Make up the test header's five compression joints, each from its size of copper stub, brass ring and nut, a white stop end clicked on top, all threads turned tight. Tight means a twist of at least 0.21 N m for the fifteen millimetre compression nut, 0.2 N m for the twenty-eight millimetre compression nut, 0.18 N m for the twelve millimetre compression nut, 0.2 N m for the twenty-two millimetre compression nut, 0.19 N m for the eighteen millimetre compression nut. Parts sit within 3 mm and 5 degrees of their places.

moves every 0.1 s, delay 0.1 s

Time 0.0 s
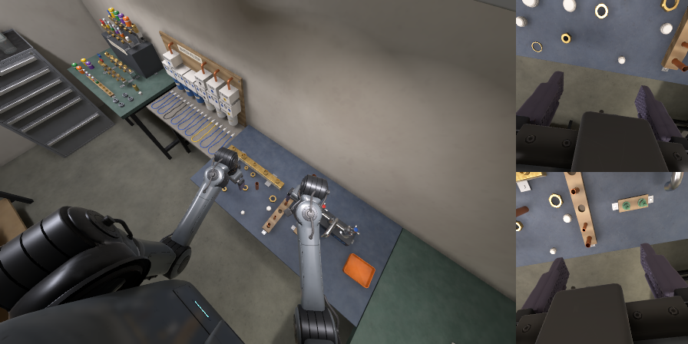C564 R541682298500600500576500435094e534644210 L470697332500600500577500436094e432653251 E540564

hold
B500501497
B499504490
B498509480
B498513470
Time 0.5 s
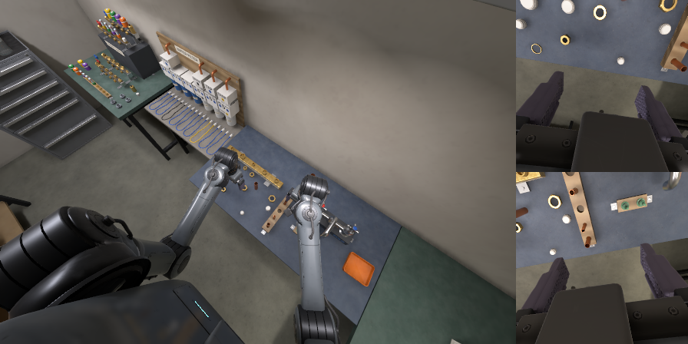C564 R542682297500600500576500435094e534644210 L471697332500600500576500435094e432653251 E540564

B498517461
B497521452
B497525444
B497528437
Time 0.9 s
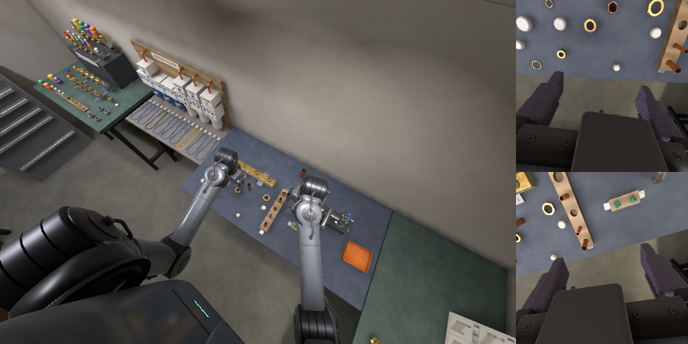C564 R542682297500600500575500434094e534644210 L472697333500600500575500434094e432653251 E540564

B496530432
B496531427
B497533424
B497534422
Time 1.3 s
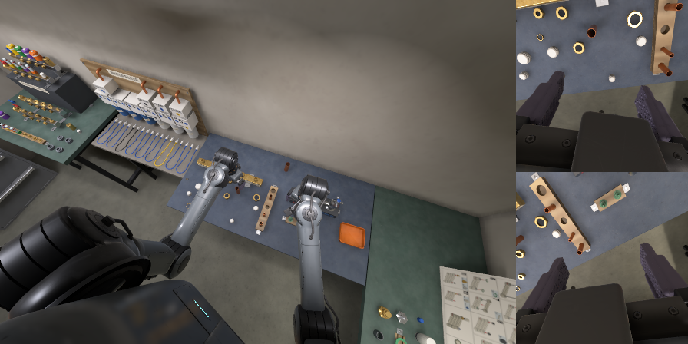C564 R539683298500600500575500434094e532645211 L469698333500600500575500434094e429654251 E540564

B496534421
B496534421
B496534424
B497532427
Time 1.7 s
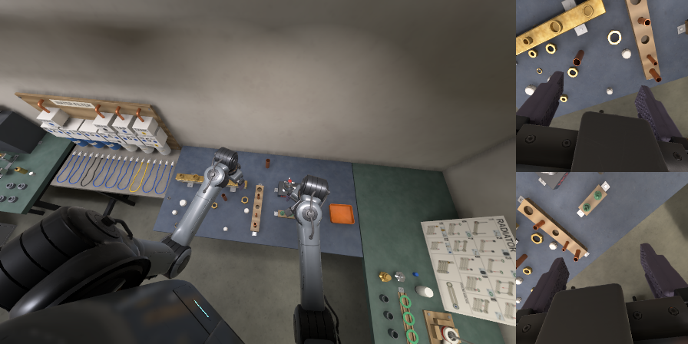C565 R548682296500600500575500434094e540644209 L477697331500600500575500434094e437653249 E540564

B497530431
B497528436
B497525442
B497522450
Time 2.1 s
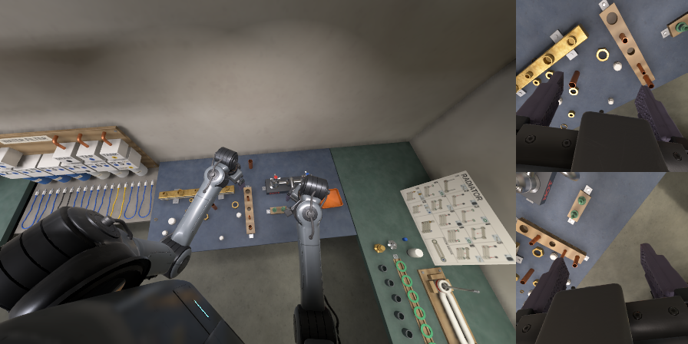C564 R544682295500600500574500433094e535644208 L474697331500600500575500434094e433653249 E540564

B497518459
B498514468
B499509477
B499505487
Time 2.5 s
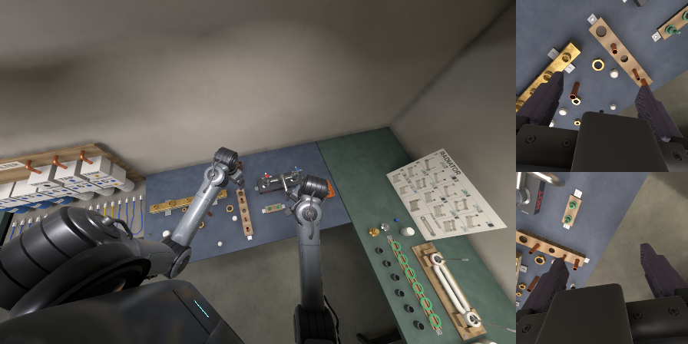C564 R543682295500600500575500434094e535644208 L473697331500600500576500435094e433653249 E540564

hold
hold
hold
hold
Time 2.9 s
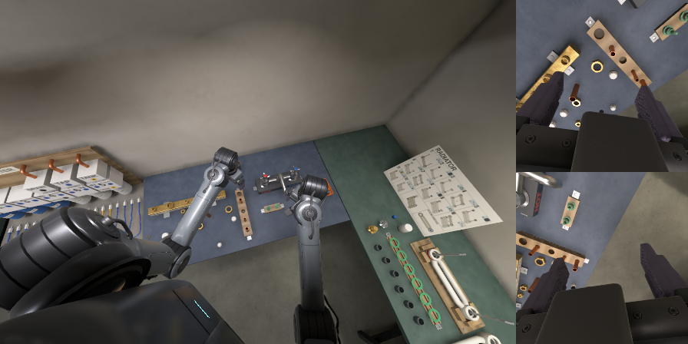C564 R543682296500600500576500435094e535644208 L472697330500600500576500435094e433653249 E540564

hold
E495501
E475506
E450513
E433517
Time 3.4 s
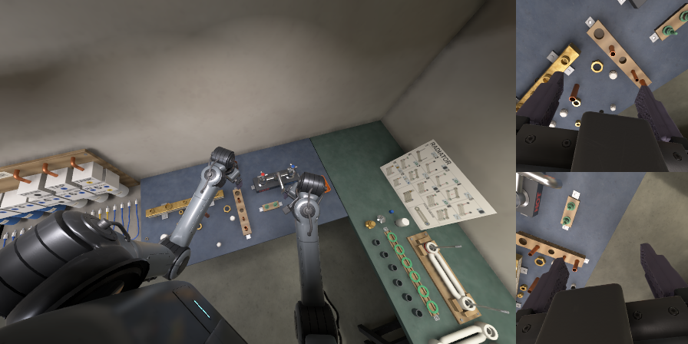C565 R541682297500600500578500437094e536644209 L469697330500600500578500438094e433653247 E537565

E437516
E458510
hold
hold
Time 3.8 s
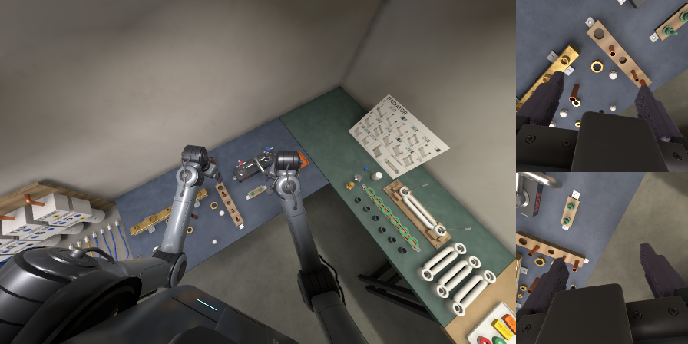C568 R523682314500600500591500460094e541644227 L446697327500600500592500460094e432653238 E523569

hold
hold
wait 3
L497501499500500501500
L490504497501499502500
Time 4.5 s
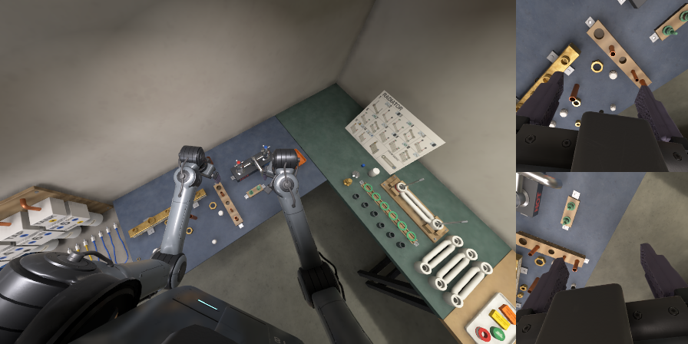C568 R521682315500600500593500462094e542644229 L443697325500600500593500463094e432653236 E522569

L482508494503498504500
L474511490504497506500e484498481
L468513486505498507500e482497476
L464514483506498507500e476495472
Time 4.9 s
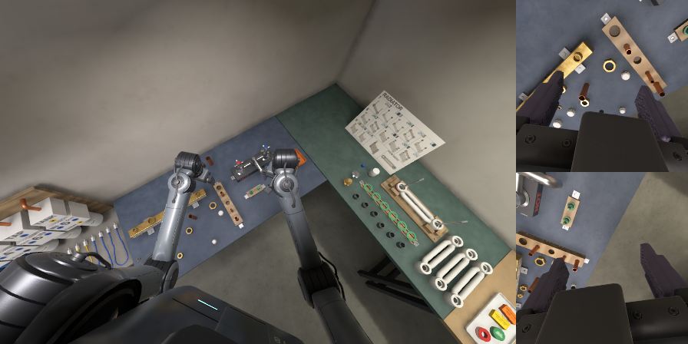C568 R521682315500600500593500462094e542644229 L434700322493600505594509466094e427652231 E522569

L461513480507498507500e470492469
L461511476507499506500e467487466
L463510472507501505500e466483464
L466508468506502503500e464479464
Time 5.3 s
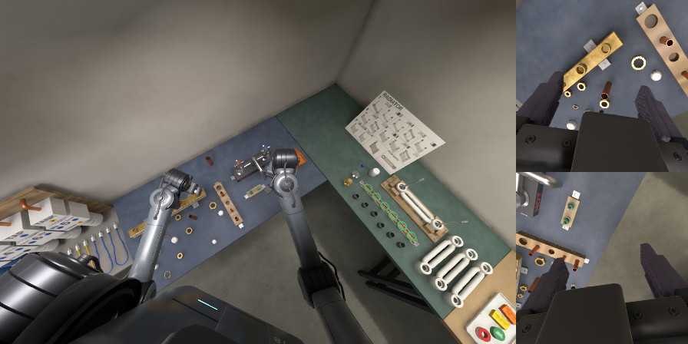C568 R521682315500600500593500462094e542644229 L418706312483597514593521469094e414649218 E522569

L470506463504503500500e465475465
L475504459502503498500e466471467
L481502455500503497500e467469469
L486500451497504495500e470468473
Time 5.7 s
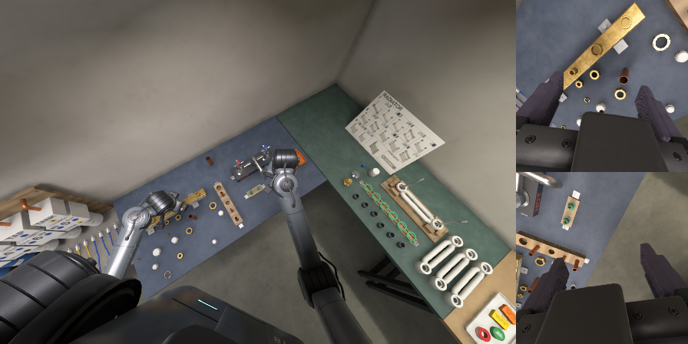C569 R525681308500600500593500463094e546642222 L409707288483596520591523467094e402636195 E522569

L489499450495504494500e473467477
L492497450493503493500e476467481
L494495451491502493500e479470486
L495494456491501495500e482473490
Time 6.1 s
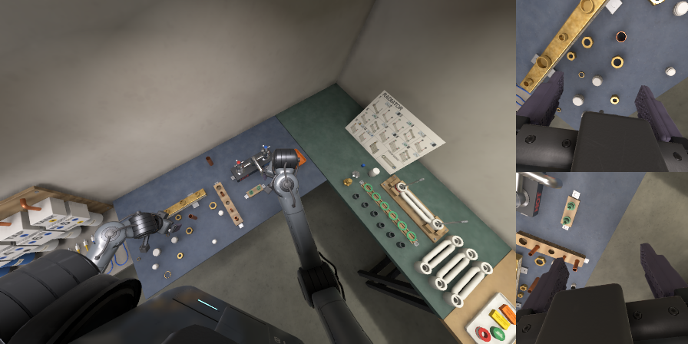C568 R521682315500600500593500462094e542644229 L401707273493599513591512460094e385622192 E522569

L496494461492500496500e486477493
L497494470493500496500e488483496
L498496479494500497500e492490498
L499498489e495494500
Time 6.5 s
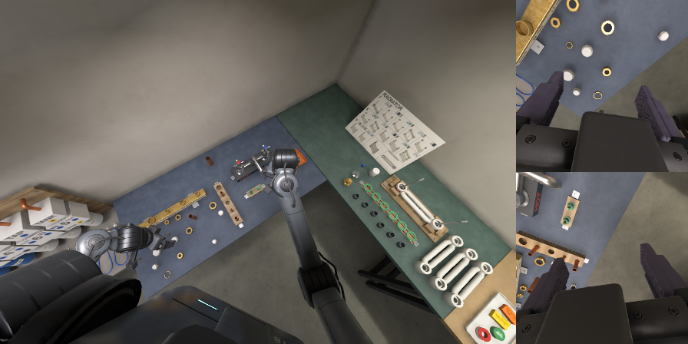C568 R521682314500600500593500462094e542644229 L399704258500600502591501459094e379612188 E522569

Le498498501
hold
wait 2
R500501500 L500501500
R500505500e500505500 L500505500e500505500
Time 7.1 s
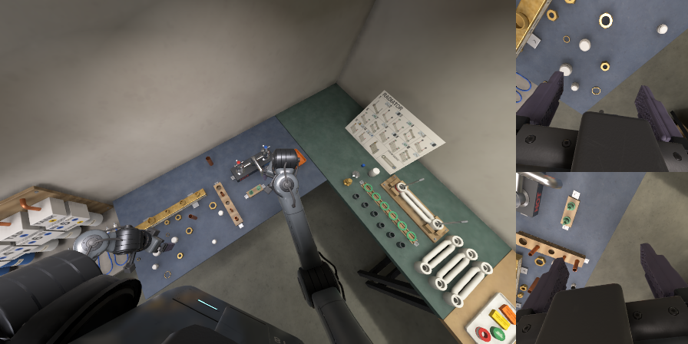C568 R521682315500600500593500462094e542644229 L399704256500600500591500459094e378610188 E522569

R500512500e500512500 L500512500e499512501
R500519500e500519500 L500519500e500519501
R500523500e500521499 L500523500e501522500
R500526500e499521499 L500526500e502523500
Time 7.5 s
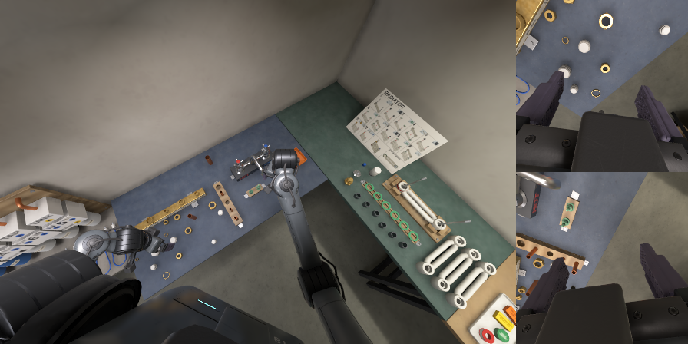C568 R520681311500600500593500463094e541643225 L398703252500600500591500459094e377609183 E522569

R500524500e500521499 L500524500e501522500
R500522500e500521500 L501522500e501521500
R500520500e500521500 L500520500e500521500
R500520500e500521500 L500520500e500521500
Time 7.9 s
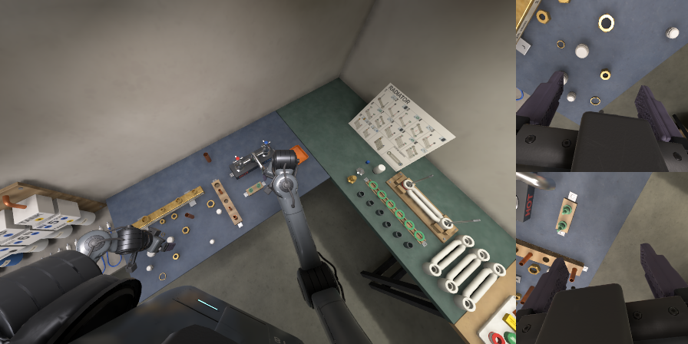C569 R520685308500600500593500463094e541645221 L398707248500600500591500459094e378612180 E522569

R500520500e500521500 L500520500e500521500
R500520500e500520500 L500520500e500521500
R500520500e500520500 L500520500e500520500
R500517500e500520501 L500518500e499519500
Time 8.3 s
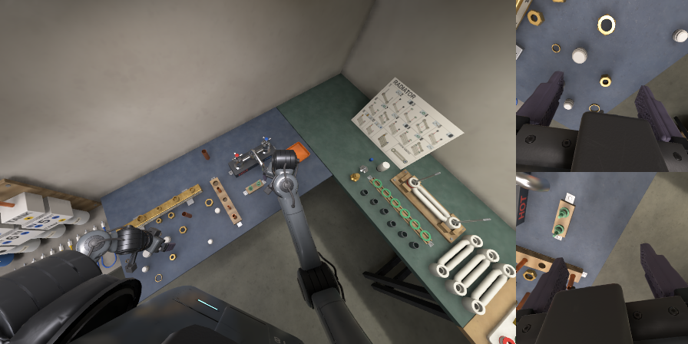C569 R520682312500600500592500462094e540642225 L397703254500600500591500458094e376609185 E522569

R500512500e501518501 L500512500e497516501
Re501510501 L500505500e497508501
Le499502500
hold
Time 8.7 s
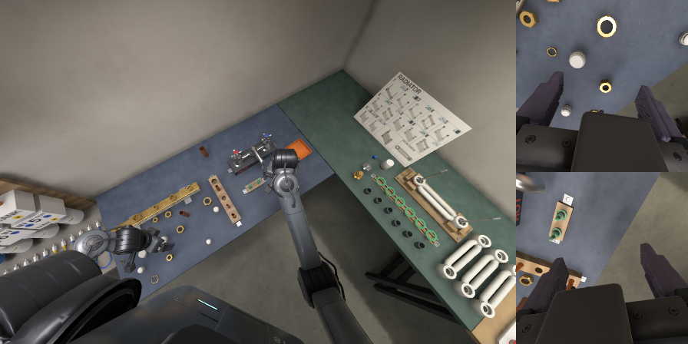C569 R522681308500600500592500462094e542643222 L399703250500600500591500458094e377609181 E522569

hold
L502500503504498498500e518503485
L505500507510495495500e537505470
L510501511517491493500e550499459
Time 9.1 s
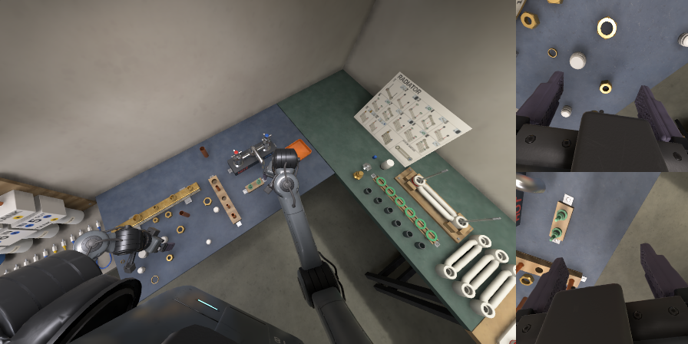C569 R521681308500600500592500462094e542642222 L399702251501600503591500459094e380610179 E522569

L510499517524487492500e558494457
L509497521529485492500e567493461
L508497522532484493500e571497471
L507497519530485496500e557496481
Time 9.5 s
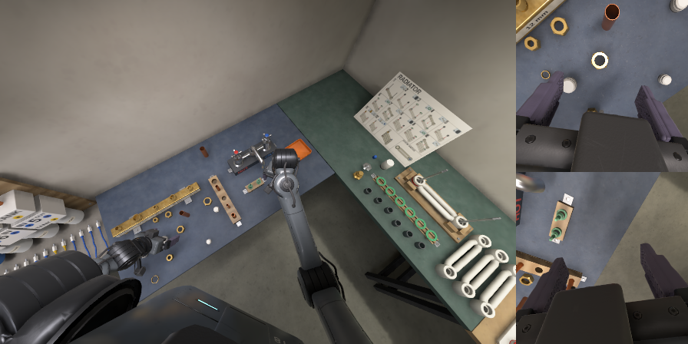C569 R521681308500600500592500462094e542642222 L404702257510593536597499476094e404609162 E522569

L504498511519491499500e530497491
L500498504
hold
hold
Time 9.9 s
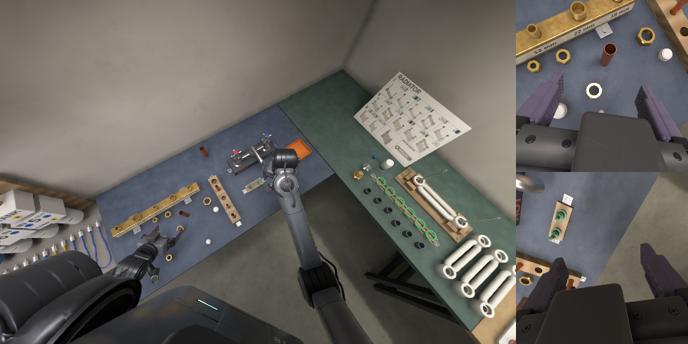C569 R522681308500600500592500462094e542642222 L405701263506579561599500490094e419608157 E522569

hold
hold
hold
L495501503496507506500
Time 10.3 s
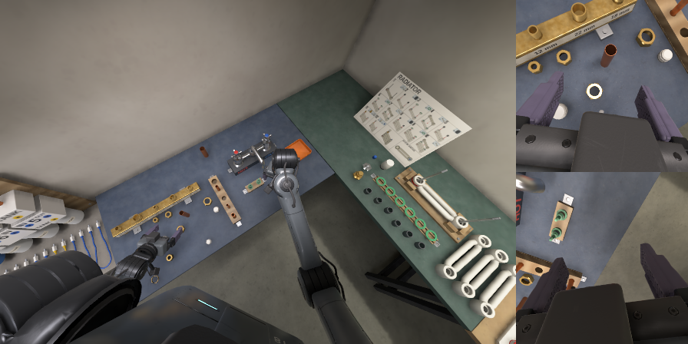C569 R522681308500600500592500462094e542642222 L405701263506579561599500490094e419608157 E522569

L488502507492516513500e473506510
L479502514491528519500e476517517
L473502518491537523500e485529525
L471502520492542524500e478529529
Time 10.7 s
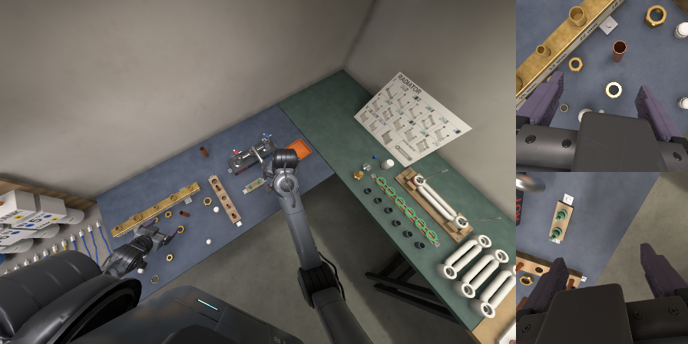C569 R522681308500600500592500462094e542642222 L399702267505586551589519458094e411611161 E522569

L470501520491544523500e459518532
L469501519491545521500e451511536
L469501520491545519500e445502539
L470501520491546518500e440492543
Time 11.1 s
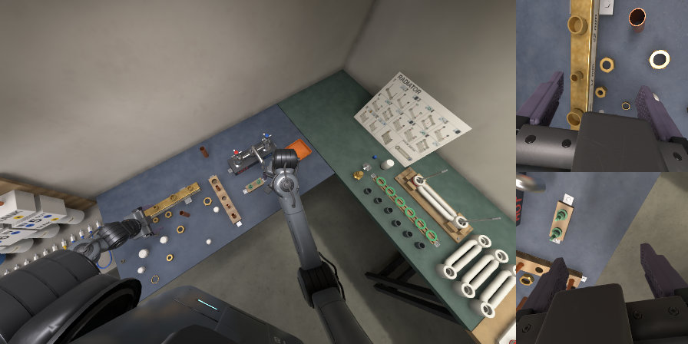C569 R521681308500600500592500462094e542642222 L385703276504593536533533411094e396620175 E522569

L470500520491546516500
L470501520491547513500
L471501519490547511500
L472500518490545509500
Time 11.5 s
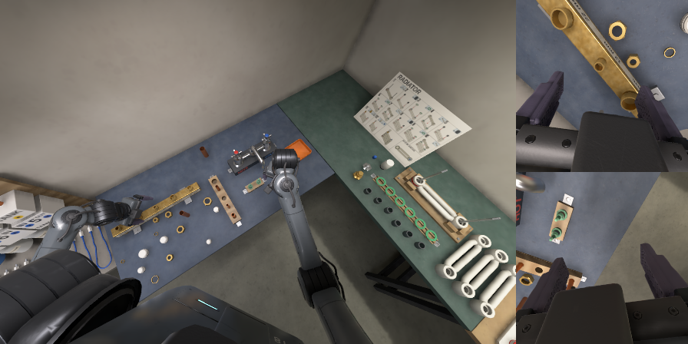C569 R522681308500600500592500462094e542642222 L372703285503598520459519411094e371615196 E522569

L476500516490540507500
L482500511489529504500
L489500506490519502500
L495500502494509501500
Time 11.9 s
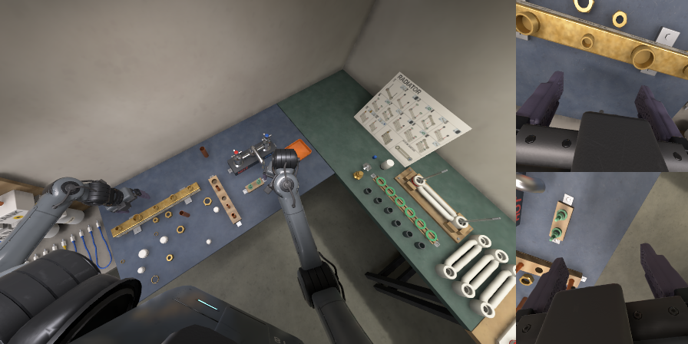C569 R522681308500600500592500462094e542642222 L363703291500600504418502443094e358605219 E522569

hold
hold
L500500500
L500499501500500500460
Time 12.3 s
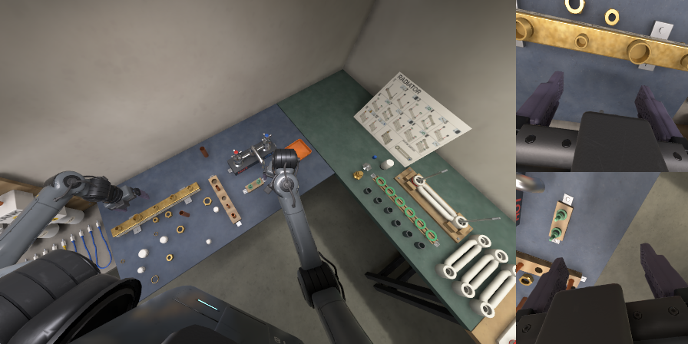C569 R522681308500600500592500462094e542642222 L362703291500600500415500447094e356604224 E522569

L502496501500500500460
L506494504500500500460e501503501
L516503510
L524516516
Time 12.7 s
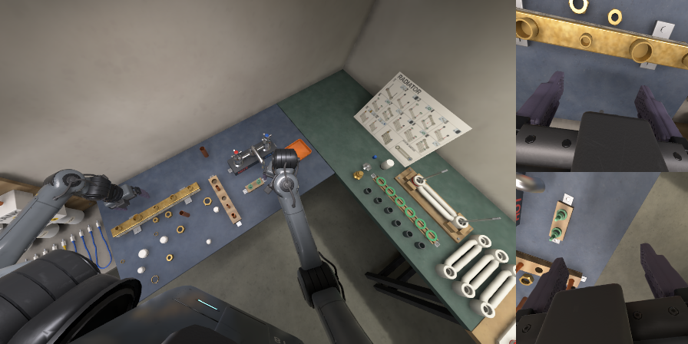C569 R521681308500600500592500462094e542642222 L364702292500600500415500447086e356604224 E522569

L521531515500500500463
L513543510
L508546505
L505541502
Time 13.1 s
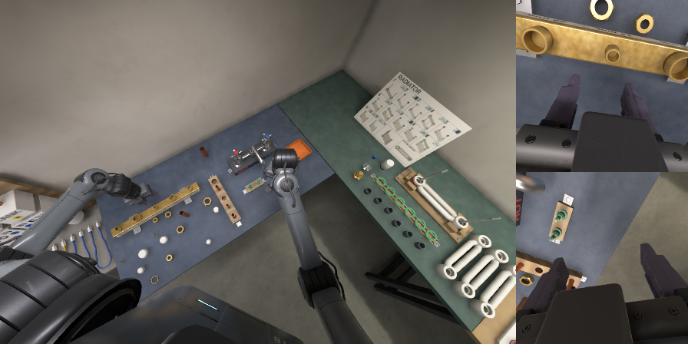C569 R522681308500600500592500462094e542642222 L372717297500600499415500447054e360611232 E522569

L502530501
L501518501
L500507501
L500502500
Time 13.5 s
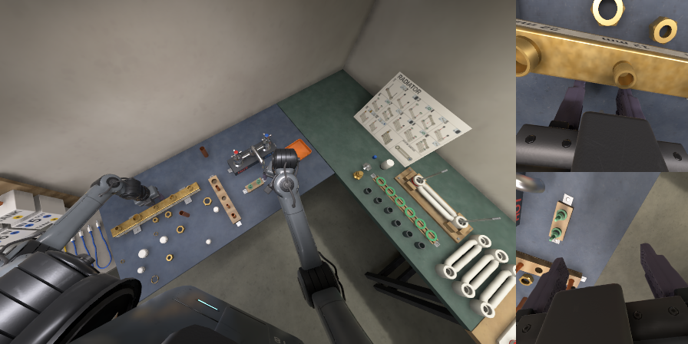C569 R522681308500600500592500462094e542642222 L373728298500600500415500447042e365618236 E522569

Le502502497
hold
hold
L500500500500500500460
